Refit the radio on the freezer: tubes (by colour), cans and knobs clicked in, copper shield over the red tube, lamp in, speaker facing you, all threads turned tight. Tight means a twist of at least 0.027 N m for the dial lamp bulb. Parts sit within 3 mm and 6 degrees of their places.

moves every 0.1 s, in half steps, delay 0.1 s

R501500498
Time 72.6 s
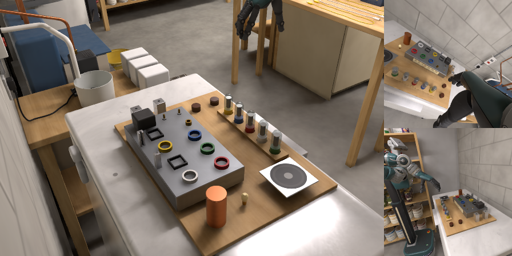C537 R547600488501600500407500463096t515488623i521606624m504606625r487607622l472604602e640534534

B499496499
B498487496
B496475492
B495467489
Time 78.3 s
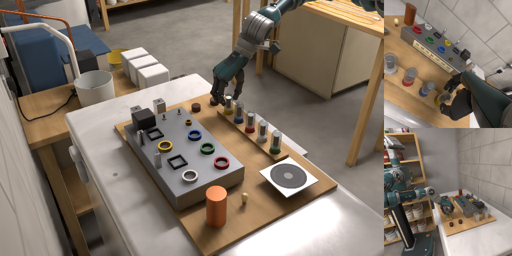C537 R524650480501600500413500451029t515527624i524571625m507570624r490540565l479539558e598587554

R503506499t500501501i500496501m500497501r500500501
Rt500502500i500496500m500496500
Rt500503500i500495500m500496500
Rt500504500i500494500m500498500
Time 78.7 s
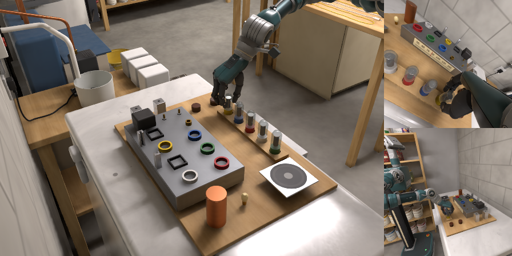C537 R524652480500600500413500451023t515528624i524566625m506566625r490540566l479539560e598589554

Rt500499500m500501500
Rt500504499i500499499m500498499
Rt501511497i499496498m500495498r500500498l500500498
Rt501514496i499496498m499494498r500500497
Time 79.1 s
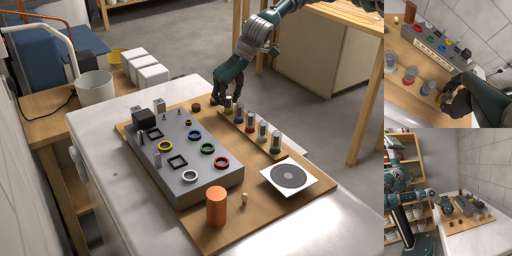C537 R524652480500600500413500451022t515528624i524563626m507565625r490540566l479539560e598589554

R501486496t501512497l501500497
R498462493i499494498m500494498r500500497
R484442480501500503500t501511497m500493498r500500497l501501497
R464436456
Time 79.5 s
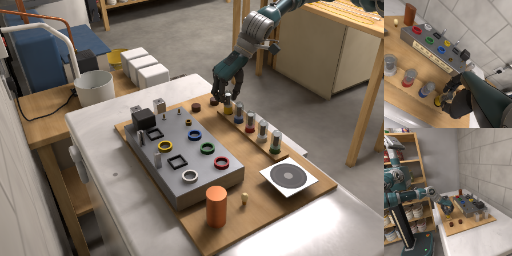C537 R523647480500600500413500451020t515530624i524563625m506565625r490540562l479539557e598588554

R446444434500500500500t501513497r500500497l500500498
R434454419l500500498
R431466411r499500497l500500498
R429474409l500501498
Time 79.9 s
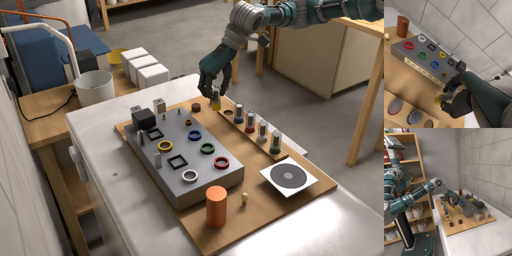C537 R512637467500600500413500450019t515530624i524563625m506565625r491540559l479540554e587608542

R429478409
R429482411t501514496i499493498m500492497r500501499l500501499
R429484411t501516495i499492498l500501499
R429488411r500502499
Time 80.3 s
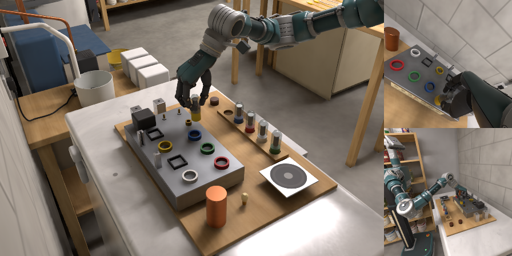C537 R499634451501600500413501450019t515530624i524563625m506565625r490540557l478541552e570615521

R432492414
R435496417m500491497
R445502431
R461510451
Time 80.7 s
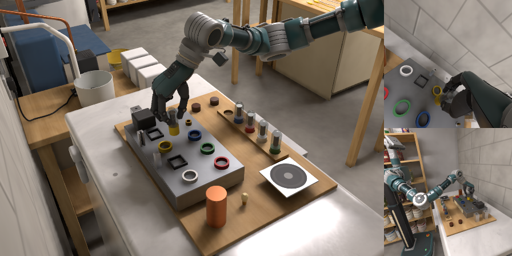C537 R483632432501600501413501450019t515530624i524563625m506565625r490542556l478542551e558614501

R479512474
R493508489
hold
hold
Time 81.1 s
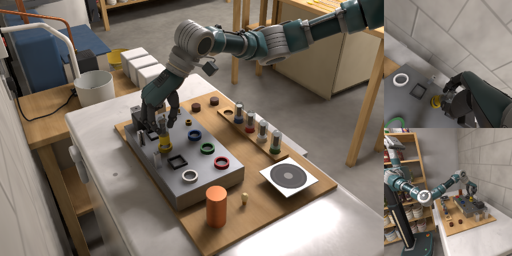C537 R478634427500600500413500450019t515530624i524563625m506565625r490542556l478542551e556613493

hold
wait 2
R504498501
hold
hold
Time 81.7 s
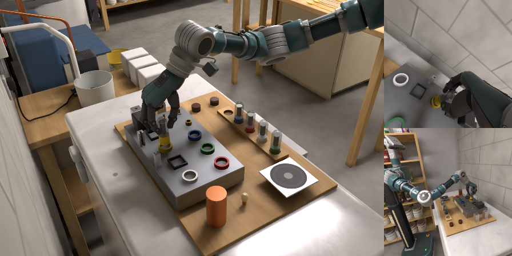C537 R478634427500600500413500450019t515530624i524563625m506565625r490542556l478542551e556613493

hold
R503500499
R505504497503500503500
R506508494504500506500
R506512496504500506500
R503512497
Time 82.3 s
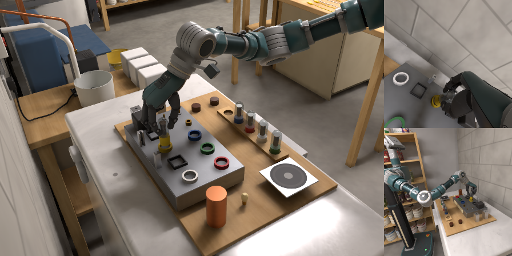C537 R479635427498600502413499450019t515530624i524563625m506565625r490542556l478542551e556614493

R503510499
R503510499t501519493i498491497m499489495r500501500
R503510499t502530488i497486495m499484493
R503512499t503531487i497485494m499483492
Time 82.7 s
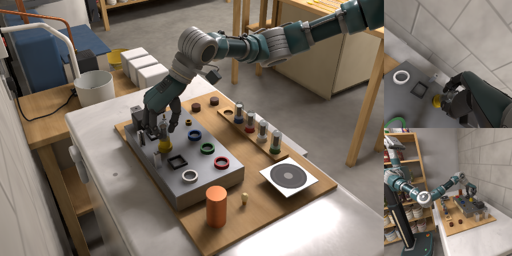C537 R479638427497600503413499450019t515530624i524563625m506565625r490542556l478542551e557615493

R504510499t503531487i498484494
R506512500m500483492
R506516502
R504520501
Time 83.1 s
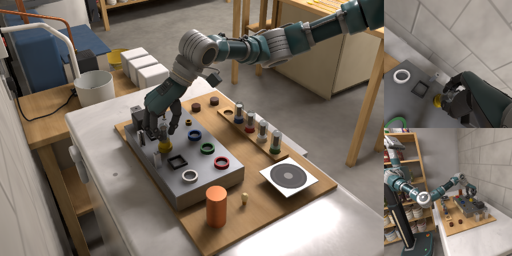C537 R479639427496600503413498450017t515531624i524562625m506564625r490543556l478542551e557616493

R504524501
R506528502
R506532502
R508536503
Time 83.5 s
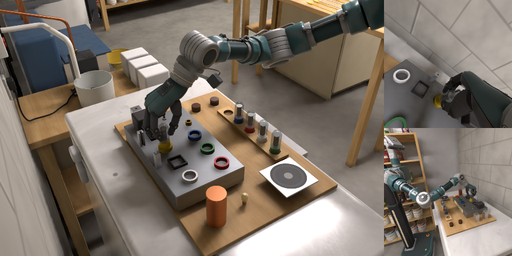C537 R479640427496600502413497450017t515531624i525561625m507565625r490543556l478542551e558616494

R501500498500500500500
R501498498501500498500
hold
Rt503532486i497487495m499485494r500500499
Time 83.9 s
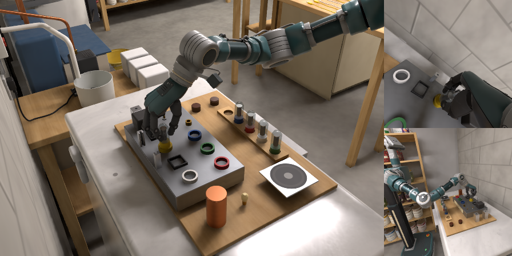C537 R478640427496600502413497450017t516530624i525561624m507564624r490543556l478542551e558616493

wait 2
R504498499503500499500t503528489i497488496m499486495
Rt501512496i499495498m499494498
R503496499501500498500t500499500i500500499m500499500
Rt500499500i500501500m500501500
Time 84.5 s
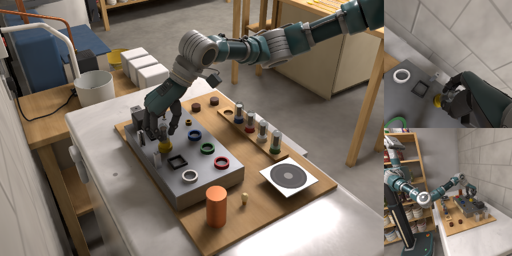C537 R479640427497600503413499450017t516531624i525561625m506565625r490543556l478542551e557616493

Rt500498500i500501500m501501500
R504490499t500499500i500502500m500502500
R504468499t500496500i500505500m500504500r500500501
R508442501t500491500i500511500m500510499r500497503l501498503
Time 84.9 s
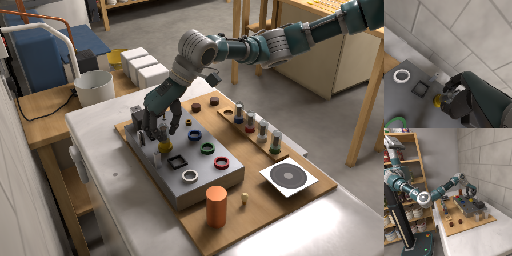C537 R479639427497600503413499450023t516528624i525564625m507567625r490543556l478542551e557616493

R530426506i499509500m500508499r500498506l501498505
R556426515499500497500m500503500r500499504l501498505
R587452525r500500502l500500502
R606482529i499501501r500500502l500500502
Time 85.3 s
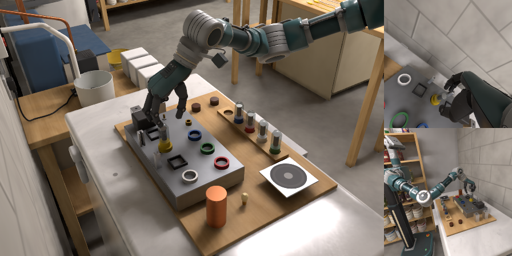C537 R484627428497600502413499450040t515520624i524574625m507576625r490541561l479539556e556612496

R618510531499500497500
R618520531r500500502l500500502
R618528531r500500502l500500502e549522573
R616530530r500500502
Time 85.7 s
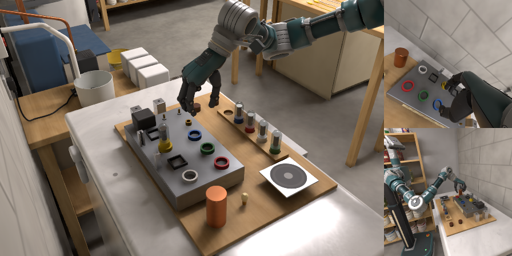C537 R505626434498600501413499451041t516519624i523575626m507574625r490541563l479539558e563617509

R616532530r500500502
R614534530499498497500
R609536528
R599536527
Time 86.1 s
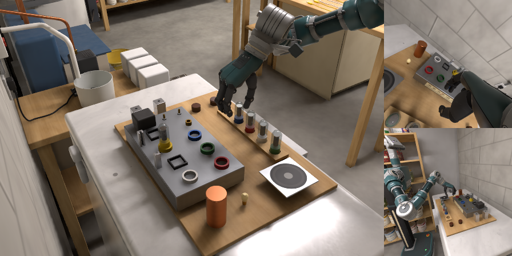C537 R528632440498600501413499450041t516519624i523575626m507574625r490540565l478539559e574620522

R574532518
R549526510499500497500
R524516504
hold
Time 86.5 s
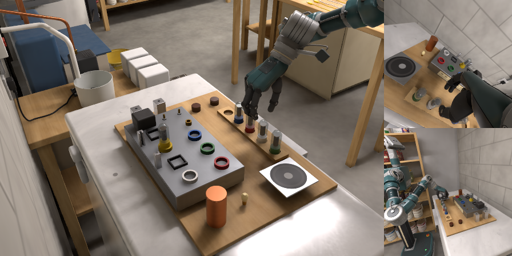C537 R543638444499600500413499450041t516519624i523575626m507574625r490540565l478539559e583621531

R503500499
hold
hold
R503516499i500499499
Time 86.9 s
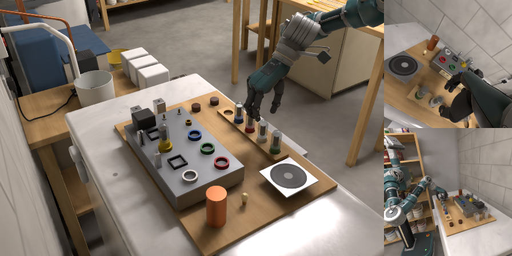C537 R544639445500600500413500450041t516519624i523575626m507574625r490540565l478539559e584621532

R503534497t500505500i500496500m499498500
R505550497t499501500i500498500
R503550497t500502500m500499500
R503542499t500507499i500497499m500496499r500500499l501500499
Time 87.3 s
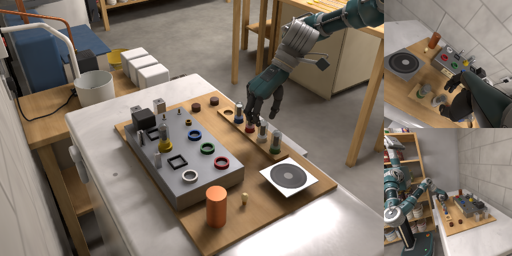C537 R544645444500600500413500450036t515522624i523572625m506573625r490540565l478539559e587622533

R503532499502500501500t500503500i500495500m500496500r500500501l501500501
R503518499t500503500m500496500l500500501
Rt500502501i500496501m500496501
Ri500495500m500496501
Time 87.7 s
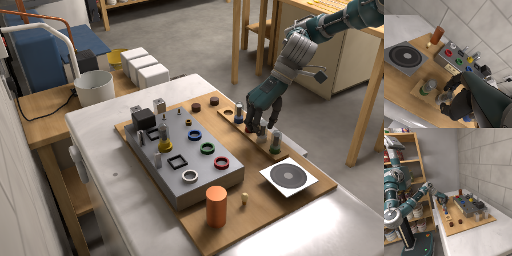C537 R544652445500600500413500450028t515525624i523568625m506569625r490540566l479539560e589624533

R503500499t500503500i500494500m500495500
Rt499504500i500493500m500494500
Rt499500500i500499500m500494500
Rt500506499i500497499m500498499r500500499l500500499
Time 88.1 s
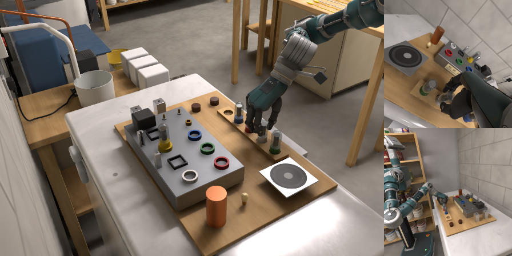C537 R544652444500600500413500450022t515527625i524563626m506564626r490540566l478539560e589624533

Rt501513496i499494497m500496497r500500497l501500497
Rt502517495i499493497m500495496
R501486498t501513497i499494498m500495498r500500497l501501497
R497462495r500500497l501500497
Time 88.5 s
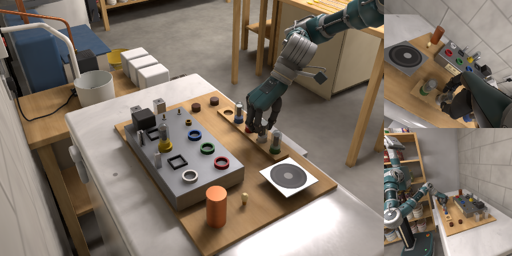C537 R544652444500600500413500450020t515528624i524562625m506564625r490540564l479539558e589624533

R484442480m500494498
R461436458t502512497i499493498r500500497l500500498
R441442438r499500497l500500498
R427454427t502513496m499493497l500500498
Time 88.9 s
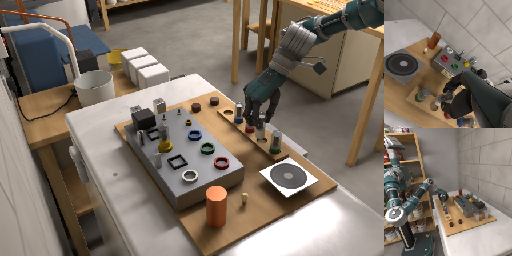C537 R540643441500600500413500450020t515528624i524563625m507564625r491540561l479539555e582624528

R424466424500500500500r500501497l500501498
R422474423t502514496i498492498r500501498
R423480421t502515495m500493497l500501499
R421484421t502516495i498491497m500492497r500501499l500501499
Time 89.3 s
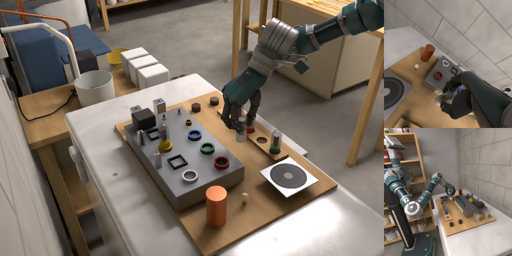C537 R525636426501600501413501450020t515528624i524563625m506564625r490541557l479540552e569625508

R421486421
R421488421r500501499l500501499
R424492424r499501499
R429498430
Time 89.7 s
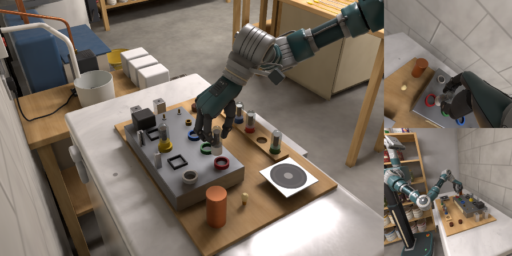C537 R508633411501600501413501450019t516529624i524562625m506563625r490542556l478542551e560621490

R441504442
R459512459
R478514478
hold
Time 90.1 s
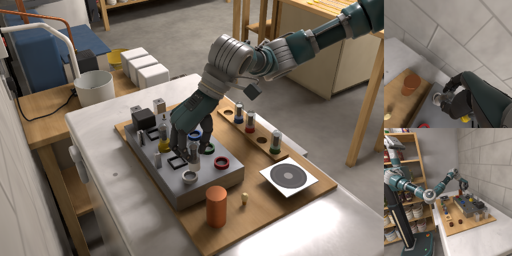C537 R496634399501600501414501450019t516529624i524562625m506563625r490542556l478542551e556617477

R501502498
hold
hold
hold
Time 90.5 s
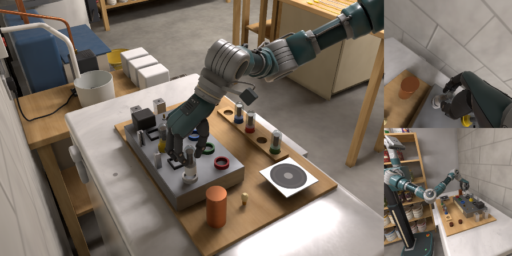C537 R495635398500600500413500450019t516529624i524562625m506563625r490542556l478542551e556617476

R502502501
R499508502498500499500
R499510502
R499512502
R502510501
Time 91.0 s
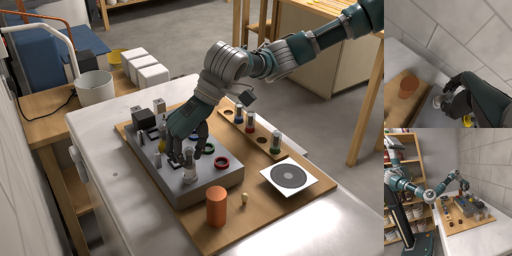C537 R494636398500600500413500450019t516529624i524562625m506563625r490542556l478542551e556618477

R503512499
R503510497t502521493i498489496m500490496r500501500e500500506
R503510499t503530488i497484494m500486494
R504510501t504531487i497483493m499485493
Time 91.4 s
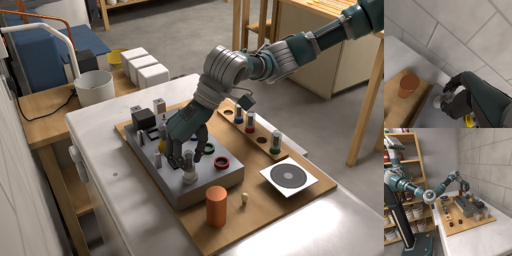C537 R494639398500600499413500450019t516529624i524562625m506563625r490542556l478542551e557619477

R504510499t504532487
R504514499
R504518499500500500500
R504522501
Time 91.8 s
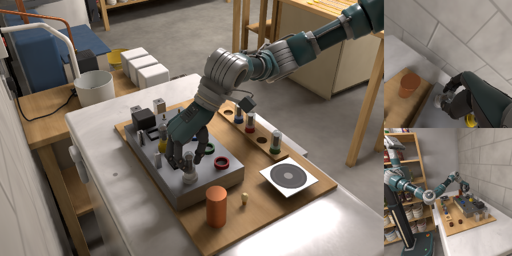C537 R494640398500600499413499450018t515530624i523562625m505563625r490543556l478542551e557619478

R506526502
R505530504
R506534502
R506536502
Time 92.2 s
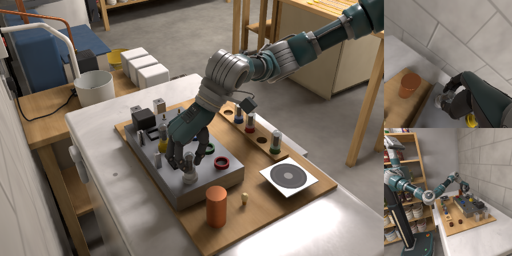C537 R494640398499600498413498450018t516530624i523562625m505563624r490543556l478542551e557619478

R501500498500500500500
R500498500503500499500
hold
hold
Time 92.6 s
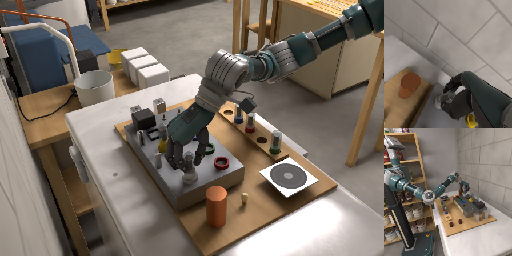C537 R494640398499600498414498450017t516529624i523561624m505562624r490543556l478542551e557619478

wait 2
R504498501501500498500t502528489i498487495m501488495
Rt501512497i499494499m500495499
R502496501t500499500i499500500m499500500
Rt500499500i500501500m499501500
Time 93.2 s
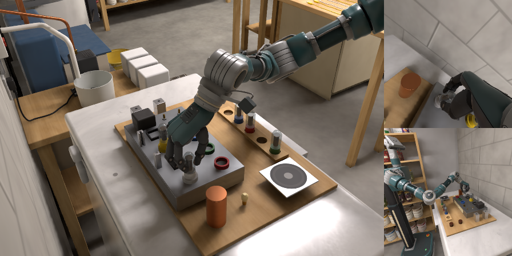C537 R494640398500600499414499450018t516529624i524562625m505563624r490543556l478542551e557619478

Rt500498499i500501499m500501499
R504492499i500501499m500502499
R504472499t500496500i500504500m500504500
R506446502t499492501i500510500m501510501r500500503l500499501
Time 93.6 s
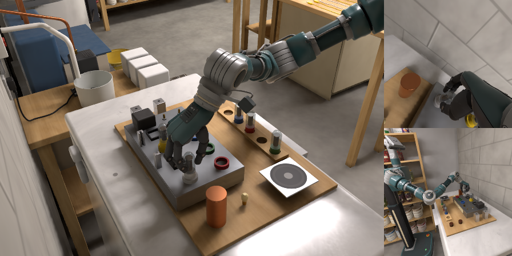C537 R494640399500600499414500450023t516527623i524564625m504565624r490543556l478542551e557619478

R515426513t499493501i500511500m501508501r500499504l501498505
R528422530i500506501m502505501r500498507l500498504
R544444557r500499504l501498506
R558474578i500499500r500500503
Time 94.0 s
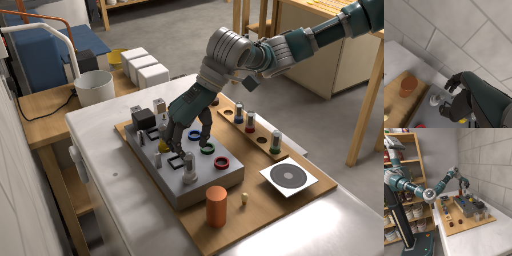C537 R497627401500600499414499450040t515519624i524575625m505574625r490542560l478540555e555615480

R567500590r500500502l501500504
R569512591r500500502
R569520589503500499500l500500501e539518597
R568524586r500499501
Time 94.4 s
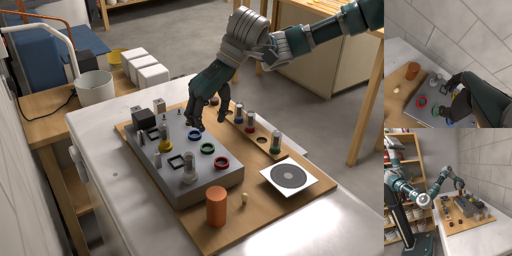C537 R508625418499600499414499450040t515519624i524574625m506574625r490541564l479539559e560619496

R566526585r500499501
R566530585
R566530587
R566530587
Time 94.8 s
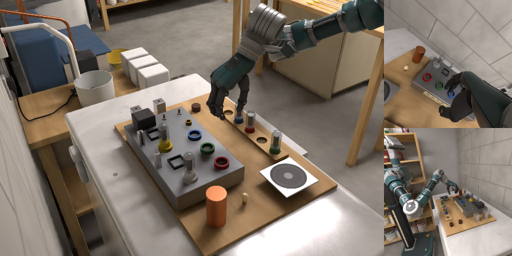C537 R521630436500600499414499450040t515519624i524574625m506574625r490541565l478539559e570621516

R562532580r500500501
R555532569
R542528550
R527522532
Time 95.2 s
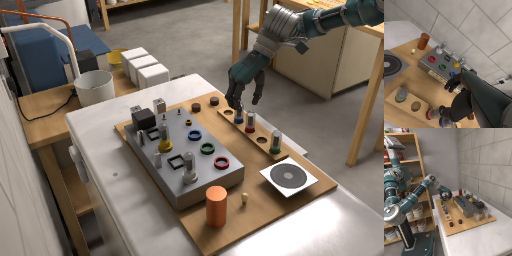C537 R534636452500600499414500450040t515519624i524574625m506574625r490541566l478539559e585617536

R515512513
R505504504
hold
hold
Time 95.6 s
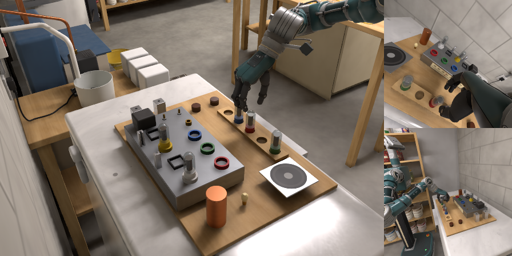C537 R537639456500600499414500450040t515519624i524574625m506574625r490541566l478539559e591613542

hold
R504516499502500501500t500502500m500499500
R505534497t500508499i500497500m500496499r500500499l501500499
R505548497t500502500i500499500m500499500r500499500l501500500
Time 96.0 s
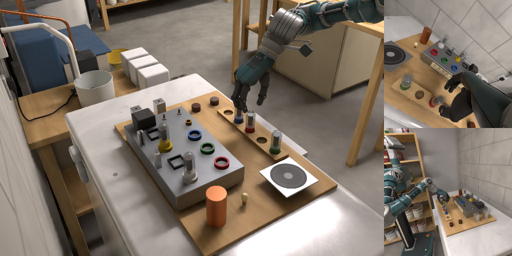C537 R537641457500600500414500450039t515520624i524574625m506574625r490541566l478539559e591614542

R503548499t500506499i500497500m500497499r500500498l500500499
R503542499t500500501i500499500m500499500r500500501l500500501
R503532499t500503500i500496500m500496500
R503518499t500503500i500496500r500500501
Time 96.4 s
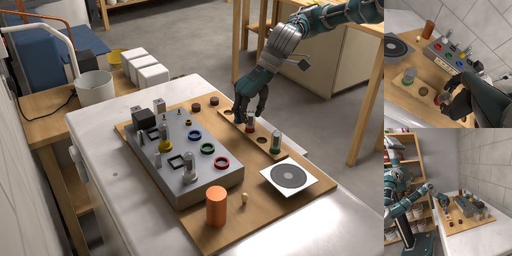C537 R537650457500600500414500450032t515524624i524571625m506571625r490540566l479539559e594616542

Rt500504500i500496500m500496500
Rt500504500i500496500m500496500
Rt500503500i500496500m500496500
Rt500499500i500496500m500496500
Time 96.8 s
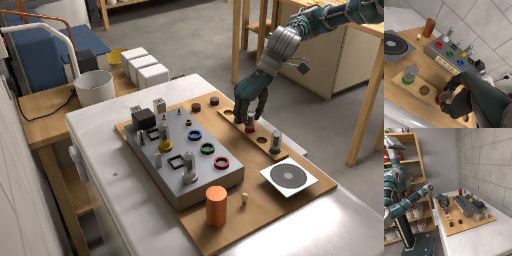C537 R537652457500600500414500450023t515528624i524566625m506566625r490540566l479539560e595617542

Rt500503499i500499500m500499500
Rt501511497i499497499m500497499r500500497l500501498
R502488494t501518495i499495498m500495498l501500497
R499468489t501517495i499493498m499493497r500500497l501500497
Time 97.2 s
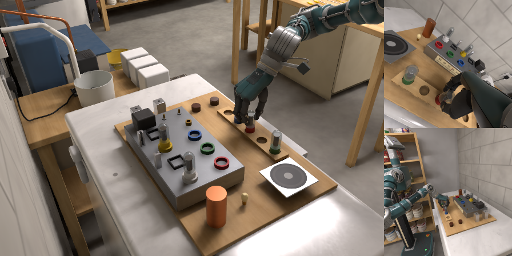C537 R537652457500600500413500450021t516529624i524565625m506565625r490540565l478539559e595617542

R489454471i499491498m499492497r500500497l501501497
R474450445r500500497l501500497
R463456420m500492497r500500497l500500498
R458460410r500500497l500500498
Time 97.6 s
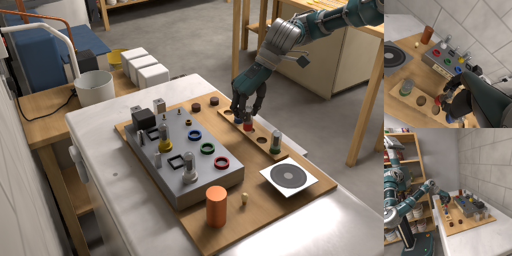C537 R534644449500600500414500450020t515530624i524565626m506564625r490540561l479540555e588620536

R459466408
R459468408r500501497l500501498
R459470408
R457472408
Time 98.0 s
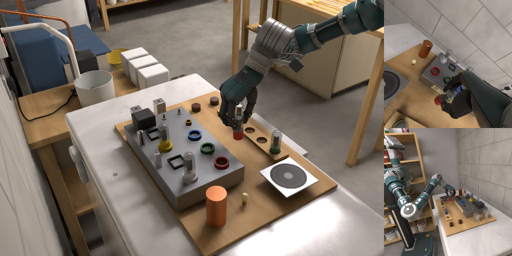C537 R525637431500600501414501450020t515530624i524565626m506564625r490541558l479540553e573626515

R460478411499502502500r500501499l500501499
R462484418
R472492434
R479504455r499501499l500501499
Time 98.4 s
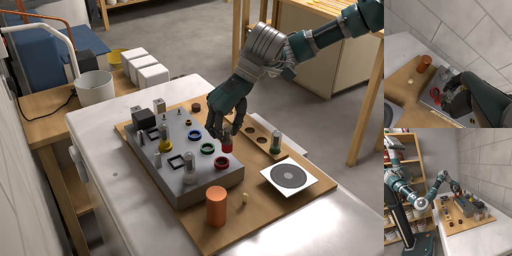C537 R516633414500600501413500450020t515530624i524565626m506564625r490542557l478541552e563625496

R491508476
R497506489
R501500496
hold
